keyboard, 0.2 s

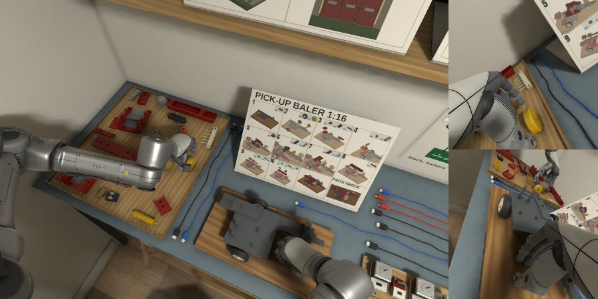R 160 815 146, 1 100 0, -58 1 81, 19, tips 16 32 133, 24 66 134, 6 69 134, -11 71 131. L -141 792 474, 0 100 0, -37 0 -93, 40, tips 12 -12 134, 16 -89 136, 7 -47 80, -11 -43 71. Base. Camera 852, -2 84 54, 100 2 0

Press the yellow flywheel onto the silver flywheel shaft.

R> z3 L> d3 f15 s1 x5 thumb 1 -5 0 index 0 3 0
